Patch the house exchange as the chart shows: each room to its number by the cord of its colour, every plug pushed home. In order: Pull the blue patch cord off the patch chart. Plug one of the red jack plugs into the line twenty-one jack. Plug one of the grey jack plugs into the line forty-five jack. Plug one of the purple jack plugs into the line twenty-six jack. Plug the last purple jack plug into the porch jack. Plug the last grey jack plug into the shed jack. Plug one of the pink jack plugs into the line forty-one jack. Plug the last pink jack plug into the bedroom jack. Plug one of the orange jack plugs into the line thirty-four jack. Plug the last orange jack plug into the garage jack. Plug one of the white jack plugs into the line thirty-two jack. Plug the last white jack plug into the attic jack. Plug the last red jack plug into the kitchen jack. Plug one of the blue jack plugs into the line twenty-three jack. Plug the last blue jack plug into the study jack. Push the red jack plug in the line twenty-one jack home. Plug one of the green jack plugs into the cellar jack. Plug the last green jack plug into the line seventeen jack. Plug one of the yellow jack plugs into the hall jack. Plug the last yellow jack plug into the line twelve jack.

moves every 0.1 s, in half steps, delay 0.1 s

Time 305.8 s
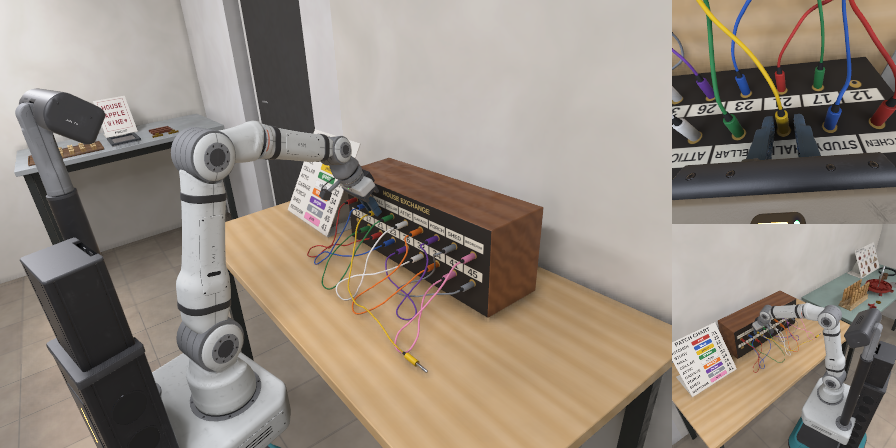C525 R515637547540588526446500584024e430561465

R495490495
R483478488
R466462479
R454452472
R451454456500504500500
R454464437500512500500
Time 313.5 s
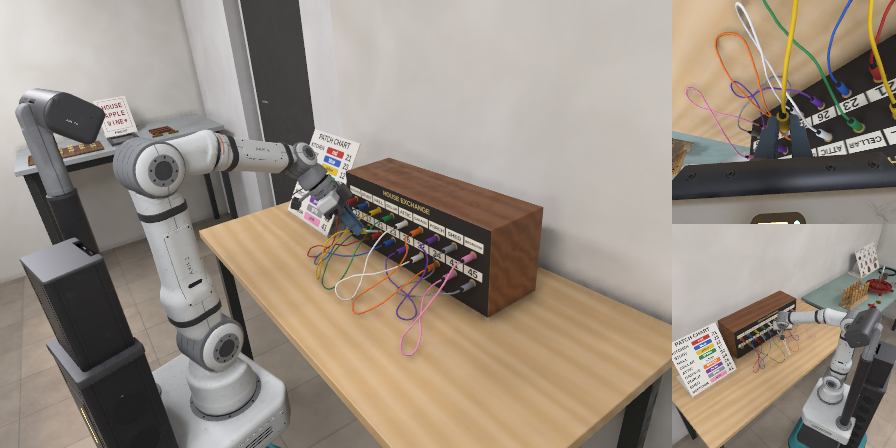C525 R502630514557582496507501600013e413559446

R472476614500462500500
R472476614500462502500
R472476614502462501500
R474476613502462500500
R472476614502464500500
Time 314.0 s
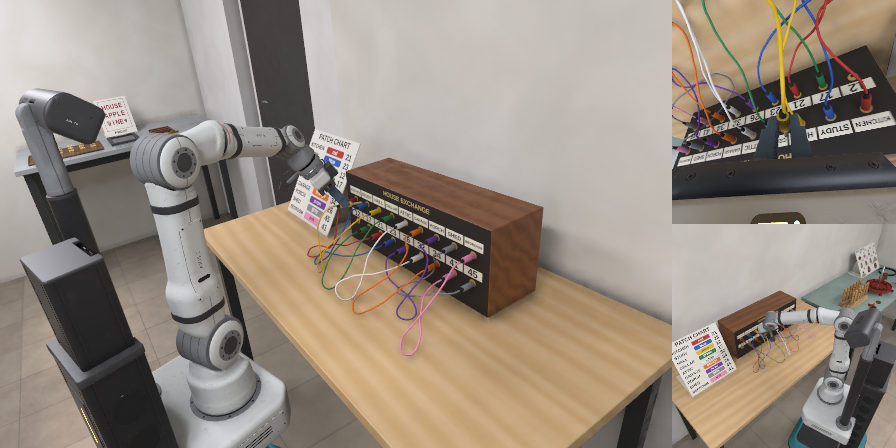C525 R493624543556582514474500597013e418559454

R474478613500464500500
R475486609500464502500
R480518587500470502500
R488554560502480500500
R497580530
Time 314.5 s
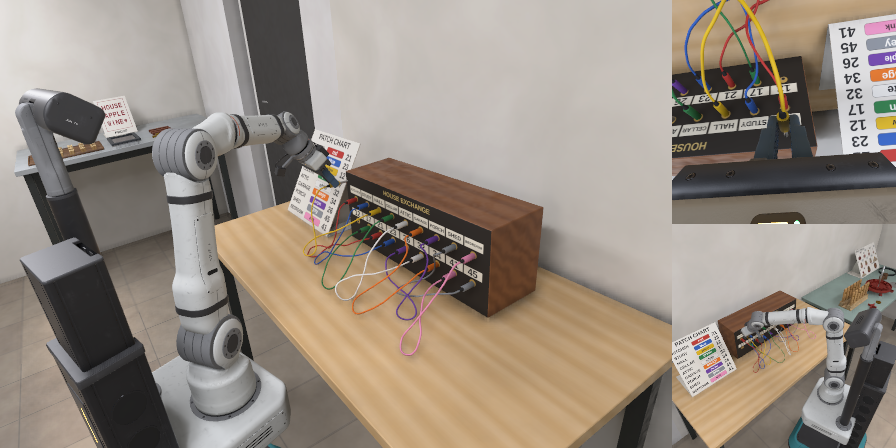C525 R486623569549582529448500585013e423561466

R503588512
R504590501
R506590499
R508584492
R515574484
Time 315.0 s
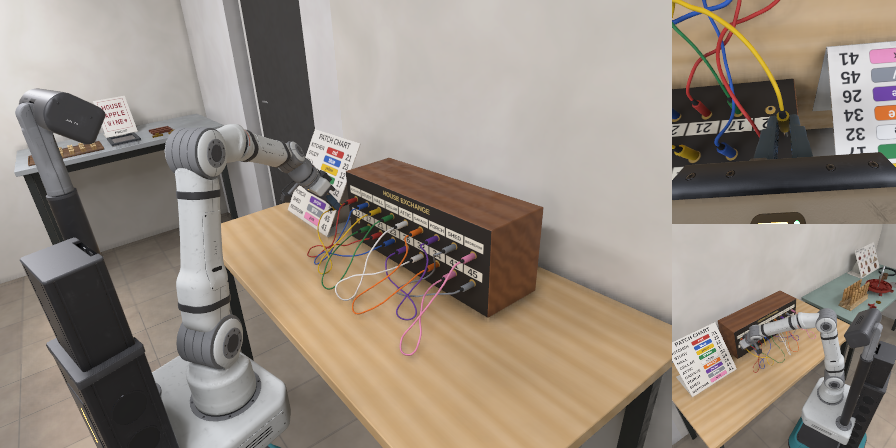C525 R487646571548582531446500584013e426562473

R519552475
R520528471
R511510479
hold
hold
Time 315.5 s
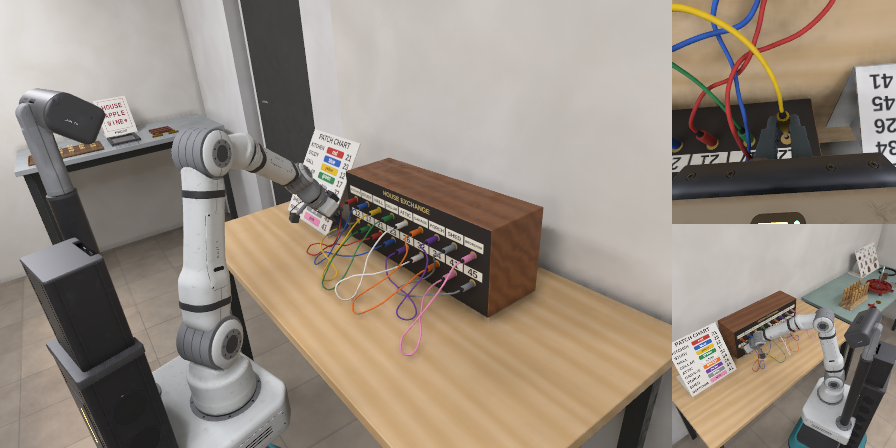C525 R491656566548582531446500584013e427563473

hold
hold
hold
hold
hold
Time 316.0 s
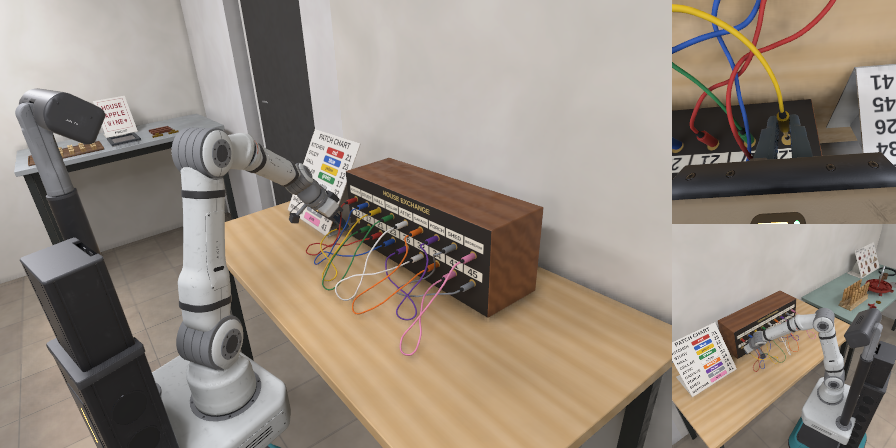C525 R491656566548582531446500584013e427563473

hold
R505500503500500498500
R508500506501500498500
R513500509
R517500510
R522500513
R524500515
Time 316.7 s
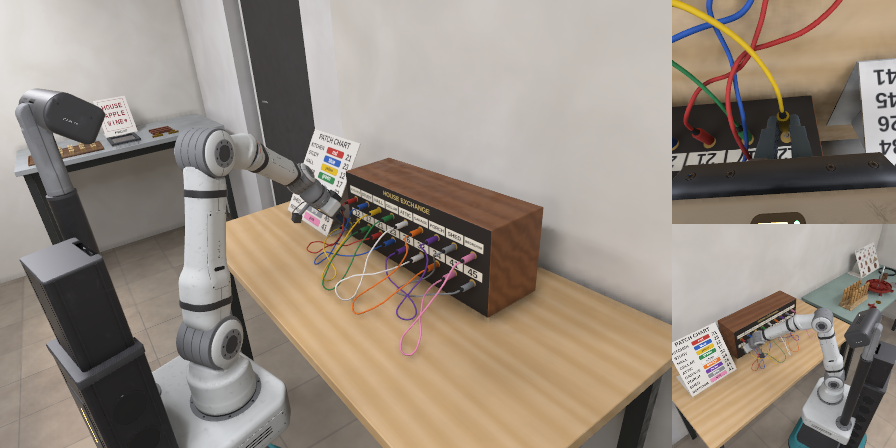C525 R494656568549581532446500584013e429563476

R524500515
R527500518
R526500516
R529500518
R520500514
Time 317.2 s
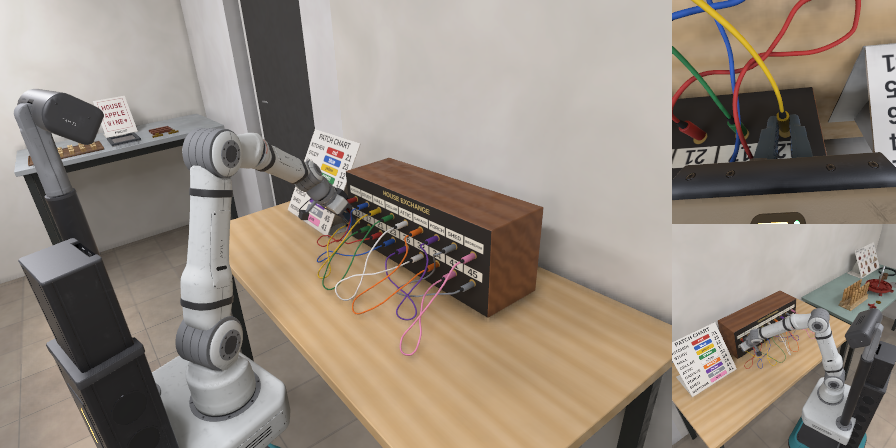C525 R498656571549581531446500584013e431565479

R514500509
R508500506
R502500501
hold
R500498502
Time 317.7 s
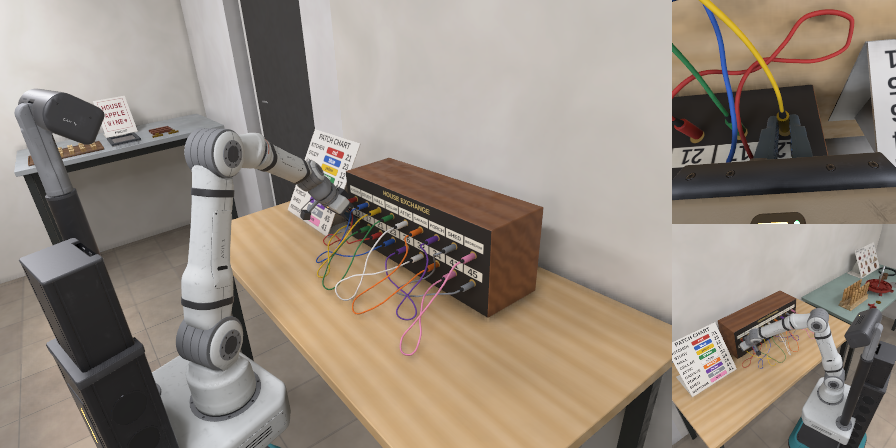C525 R499656571549581532446499584013e432565479

hold
hold
R502498501500500500511
hold
hold
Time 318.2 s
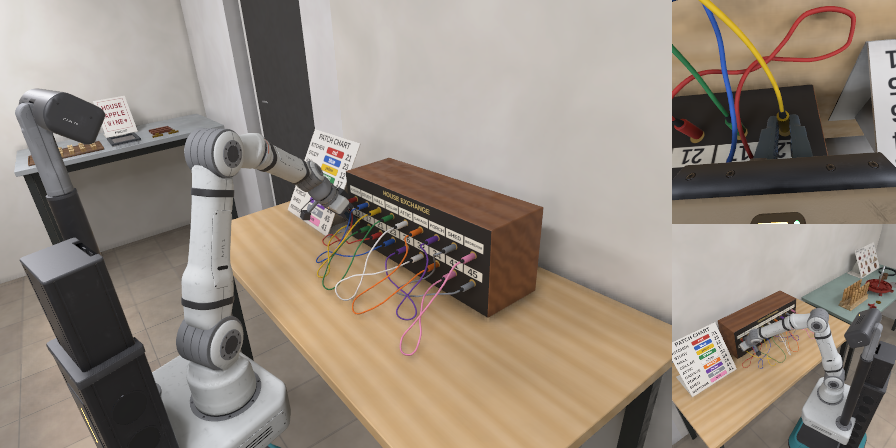C525 R499656571549581532446499584013e431565479

hold
R500500500
hold
R493494496498500500500
R483480490
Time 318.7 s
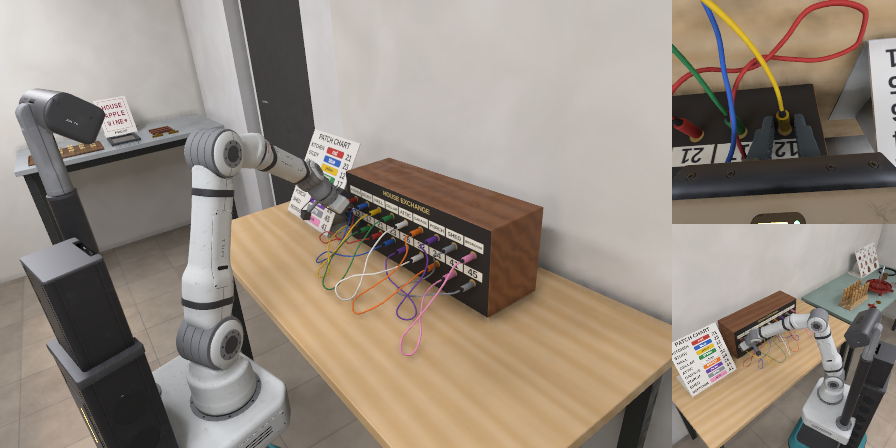C525 R499656571549581532446500584024e431565479

R474462484
R466448479
R461434476
R459420473
R466416461499500502516
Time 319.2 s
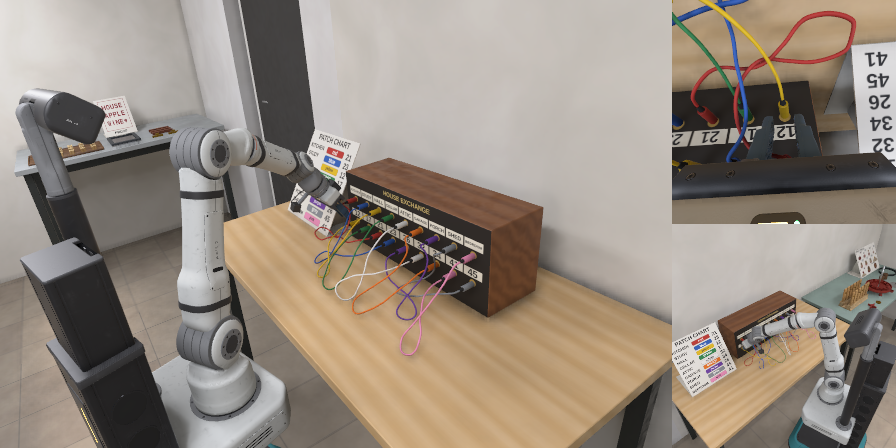C525 R491643566549581531446500584024e424561467

R480422441497500505500
R500440424494500508500
R516460412492498510500
R527474407493498512500
R533478404493500512500
